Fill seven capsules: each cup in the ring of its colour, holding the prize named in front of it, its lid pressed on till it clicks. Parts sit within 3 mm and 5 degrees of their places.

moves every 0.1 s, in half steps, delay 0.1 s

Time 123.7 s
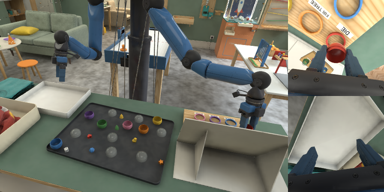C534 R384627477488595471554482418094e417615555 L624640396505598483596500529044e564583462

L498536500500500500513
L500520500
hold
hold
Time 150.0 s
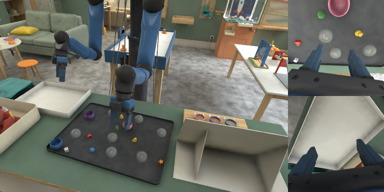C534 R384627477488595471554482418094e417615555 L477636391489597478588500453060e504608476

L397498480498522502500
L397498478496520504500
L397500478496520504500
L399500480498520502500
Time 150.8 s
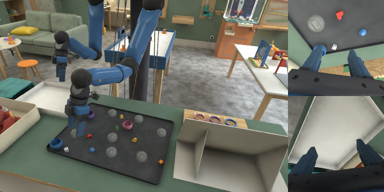C534 R384627477488595471554482418094e417615555 L431637382479596480570500428060e484595461

L415524483498514502500
L441530489498510502500
L470528492498508502500
L492518496
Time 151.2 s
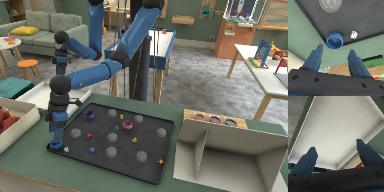C534 R384627477488595471554482418094e417615555 L413642378476595482561500421060e473583454

hold
hold
hold
L500518502
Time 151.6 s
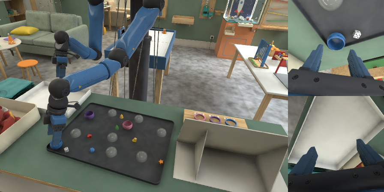C534 R384627477488595471554482418094e417615555 L412644378475595481560500420060e472582454

L500536504
L500538502
L500530500
L500516500
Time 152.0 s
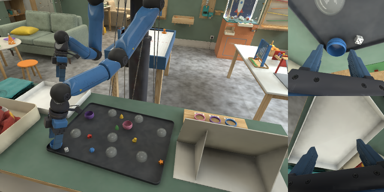C534 R384627477488595471554482418094e417615555 L412650378475595482560500420060e472581453

hold
hold
L502500502500500500475
hold
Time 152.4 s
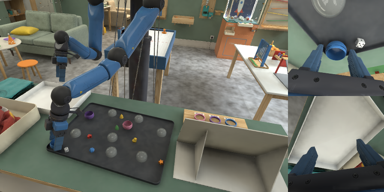C534 R384627477488595471554482418094e417615555 L412653378475595481560500420060e472581453

L500500500
hold
hold
hold
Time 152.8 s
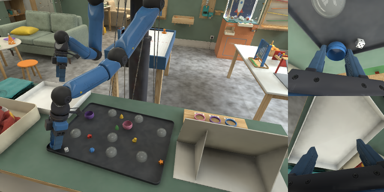C534 R384627477488595471554482418094e417615555 L412653378475595481560500420045e472581453

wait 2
L502476500
L510452503
L534438506500496500500
L561436511500494500500
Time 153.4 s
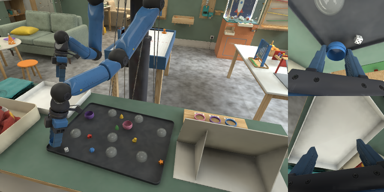C534 R384627477488595471554482418094e417615555 L413648378475595481560500420045e473583454

L583448517502492500500
L595464519502492500500
L603478520502490500500
L605488520500490498500
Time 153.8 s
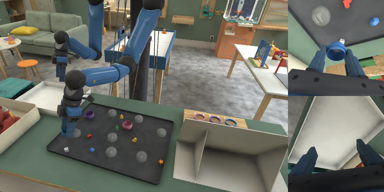C534 R384627477488595471554482418094e417615555 L429636382476595480564500423045e484595461

L605494518500490498500
L605498520502490498500
L607500520502490498500
L607500520500490500500
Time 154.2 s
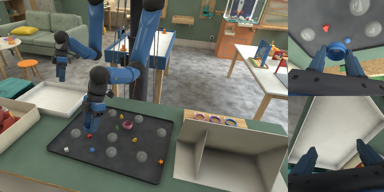C534 R384627477488595471554482418094e417615555 L452634386478595478570500428045e495603468

L607500520500490500500
L607502520500490500500
L607502518500488498500
L605500518502488498500
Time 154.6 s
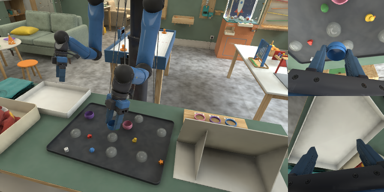C534 R384627477488595471554482418094e417615555 L475634391479595477575500434045e505609476

L605500520502490498500
L605502520500490500500
L605502520500488500500
L605500520500488498500
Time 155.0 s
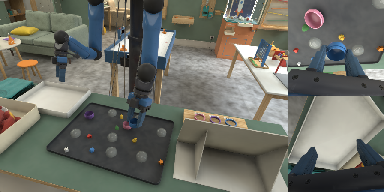C534 R384627477488595471554482418094e417615555 L498634395481595475580500440045e513612482

L605500520500488498500
L605498518500488500500
L605500518500488500500
L603500520500488498500
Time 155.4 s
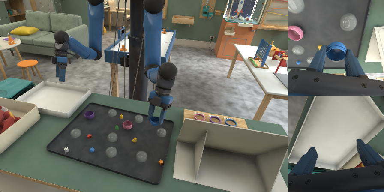C534 R384627477488595471554482418094e417615555 L521634399483595474585501448045e519613486

L603500520500490498500
L605500520500490498500
L605500520502488498500
L605500520502488500500
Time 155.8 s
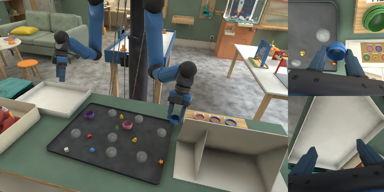C534 R384627477488595471554482418094e417615555 L544634404486595472589500455045e524612487

L605498518500490500500
L605500518500490498500
L605500520500490498500
L603500520500490498500
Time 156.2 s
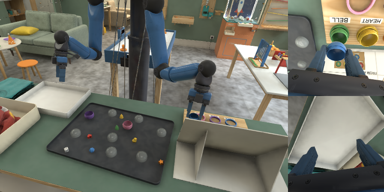C534 R384627477488595471554482418094e417615555 L567634408488595472593501462045e533611485

L603498520500490498500
L605498518500490498500
L605500518500490500500
L603502520500490500500
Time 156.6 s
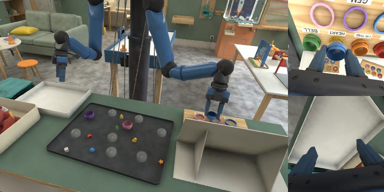C534 R384627477488595471554482418094e417615555 L590634413490595471595500469045e543607483

L599504519500490498500
L593508517500492498500
L571510514500494498500
L546510509
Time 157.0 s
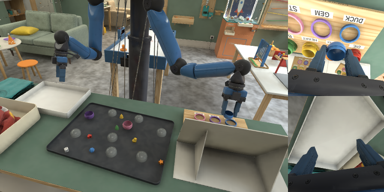C534 R384627477488595471554482418094e417615555 L612636417492595470597501475045e555601481

L522508503
hold
hold
L498498500
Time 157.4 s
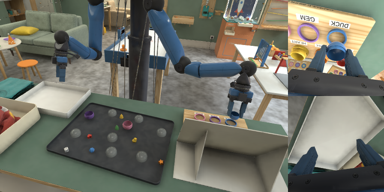C534 R384627477488595471554482418094e417615555 L619637418493595470597500477045e559598480

hold
hold
L500522500
L500542500
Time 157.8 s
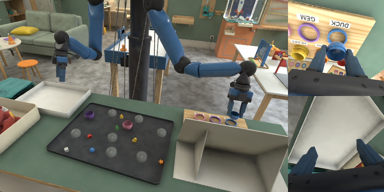C534 R384627477488595471554482418094e417615555 L619638418493595470597500477045e559598480

L498544500
L500536500500498500512
L500520502
L500506502
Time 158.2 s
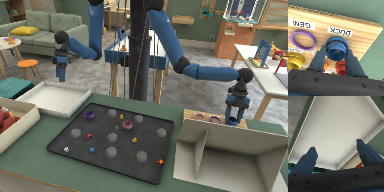C534 R384627477488595471554482418094e417615555 L618647418493595470597500477045e558599481

hold
L500500500
hold
hold
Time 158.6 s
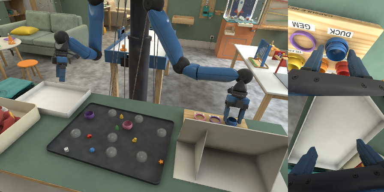C534 R384627477488595471554482418094e417615555 L618647418493595470597500478057e557600481

hold
L500476500
L494454500
L470444502
L442448505500502500503
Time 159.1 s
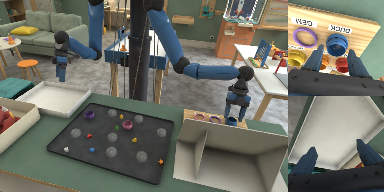C534 R384627477488595471554482418094e417615555 L618642418493595470597500478057e558599481

L416460505502500500500
L397474506502500500500
L392486506
L392492506500500500500
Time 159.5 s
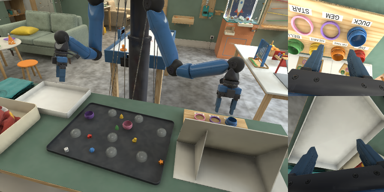C534 R384627477488595471554482418094e417615555 L601633419494595471597499478057e547606484

L391498508500500498500
L391500508
L391500508
L391500508
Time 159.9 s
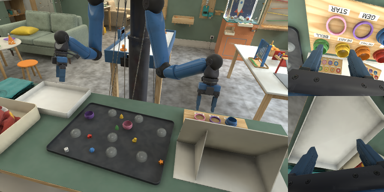C534 R384627477488595471554482418094e417615555 L578632420495596471597498478060e533612491

L391502508502502500500
L392502506
L392500506504500502500
L391500508
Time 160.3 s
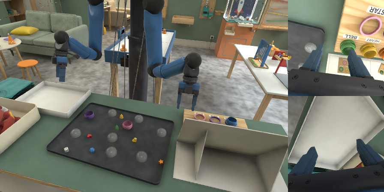C534 R384627477488595471554482418094e417615555 L554632422496596472597497477060e522615498

L391500508
L393502506502500502500
L393502506
L392500506502502502500
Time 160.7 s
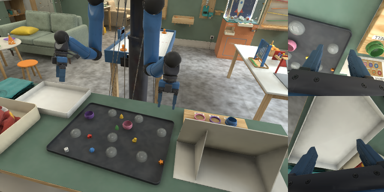C534 R384627477488595471554482418094e417615555 L531632423496596473598498478060e516616505

L392500506
L392500506
L391500508
L391500508500500504500
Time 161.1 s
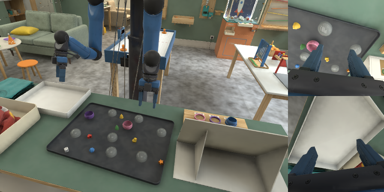C534 R384627477488595471554482418094e417615555 L507632424495597474597499477060e514617508

L392500506
L392502506502500502500
L392502506504500502500
L392502506
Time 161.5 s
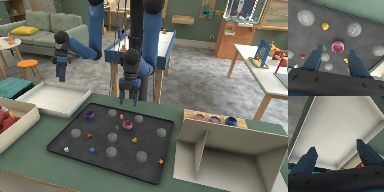C534 R384627477488595471554482418094e417615555 L484632426495597474597500478060e511616505

L392502506504502502500
L392504506
L392510506504500502500
L392518506506500502500
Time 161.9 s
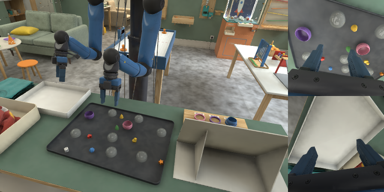C534 R384627477488595471554482418094e417615555 L460632427494597477597501477060e504615498

L401532507506502500500
L414542505506502498500
L442544503504500498500
L472538500504500498500
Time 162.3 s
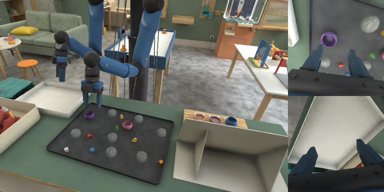C534 R384627477488595471554482418094e417615555 L439639429495598481597501477060e494612492

L492522500
L498506500
L500500500500500500500
L500500500
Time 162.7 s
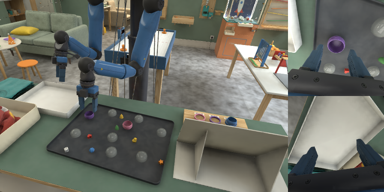C534 R384627477488595471554482418094e417615555 L435644429496598483597500477060e492612491

L500504500
L500520500
L500534498
L500538498
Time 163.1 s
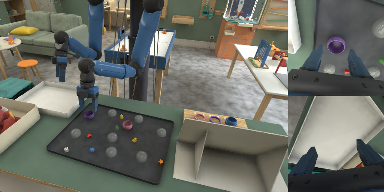C534 R384627477488595471554482418094e417615555 L435646429496598483597500477060e493612491

L500532500
L500518502
hold
hold
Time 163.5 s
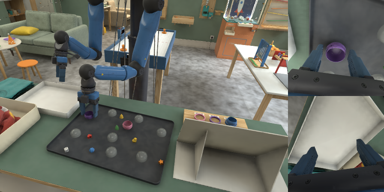C534 R384627477488595471554482418094e417615555 L435653428496598483597500477060e494612492

L500498500500500500475
hold
hold
L500500500
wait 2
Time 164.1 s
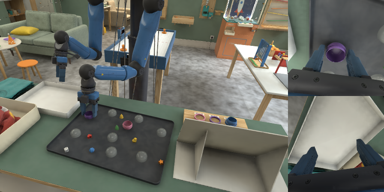C534 R384627477488595471554482418094e417615555 L435653429496598483597500477047e494612492

hold
hold
L502476500
L510452499
L534438498498500502500
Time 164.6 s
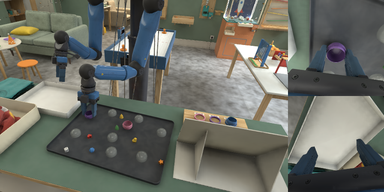C534 R384627477488595471554482418094e417615555 L435651429496598483597500477045e494612492

L562436497496500504500
L584448499
L598464497496500502500
L604478496
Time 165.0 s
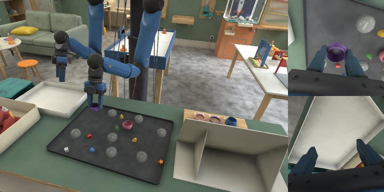C534 R384627477488595471554482418094e417615555 L447638428494598481597502477045e499614494

L608486496
L608494496498500498500
L608498496
L608500496498498496500
